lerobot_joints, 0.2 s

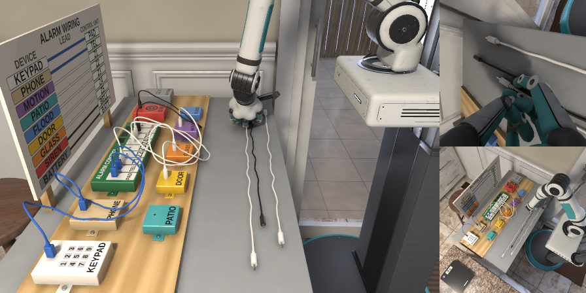R joints 2 41 129 -75 40 19, 422 -168 857, -5 -62 -78, 63 59 -50, 22, tips 0 32 88, 15 -6 147, -5 -9 126, -9 11 147, 18 5 103. Torso joints 734. Base. Camera 459 944 1377, 4 -87 -49, -100 -4 -1
{"j1.pos": 2.1, "j2.pos": 40.5, "j3.pos": 128.7, "j4.pos": -74.8, "j5.pos": 40.0, "j6.pos": 18.9, "grip.pos": 14, "thumb_x.pos": 0.0, "thumb_y.pos": 32.1, "thumb_z.pos": 87.5, "index_x.pos": 14.8, "index_y.pos": -5.7, "index_z.pos": 146.8, "middle_x.pos": -5.2, "middle_y.pos": -9.0, "middle_z.pos": 126.3, "ring_x.pos": -9.0, "ring_y.pos": 11.1, "ring_z.pos": 147.0, "little_x.pos": 18.0, "little_y.pos": 4.6, "little_z.pos": 103.2, "t1.pos": 733.9, "forward.pos": 0.0, "left.pos": 0.0, "turn_left.pos": 0.0}

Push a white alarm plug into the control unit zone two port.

{"j1.pos": 2.2, "j2.pos": 40.9, "j3.pos": 128.6, "j4.pos": -75.1, "j5.pos": 39.7, "j6.pos": 19.0, "grip.pos": 22, "thumb_x.pos": 0.0, "thumb_y.pos": 27.8, "thumb_z.pos": 100.1, "index_x.pos": 26.6, "index_y.pos": -5.4, "index_z.pos": 151.0, "middle_x.pos": -12.8, "middle_y.pos": -17.9, "middle_z.pos": 110.9, "ring_x.pos": -11.9, "ring_y.pos": 24.9, "ring_z.pos": 151.8, "little_x.pos": 19.8, "little_y.pos": 6.4, "little_z.pos": 93.3, "t1.pos": 733.5, "forward.pos": 0.0, "left.pos": 0.0, "turn_left.pos": 0.0}
